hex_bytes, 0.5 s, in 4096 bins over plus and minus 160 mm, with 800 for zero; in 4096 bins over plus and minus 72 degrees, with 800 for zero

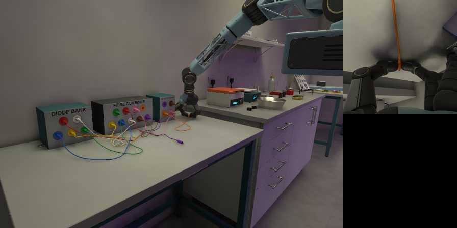R 117 323 1281, 6 93 37, -93 -7 35, 5, tips 0 -16 158, 30 119 161, 0 12 161, -30 118 162. Camera 330, 0 24 97, 100 -2 0

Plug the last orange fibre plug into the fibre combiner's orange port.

7837AB6F4800800800FFF8007E9821800789851800823839800773861
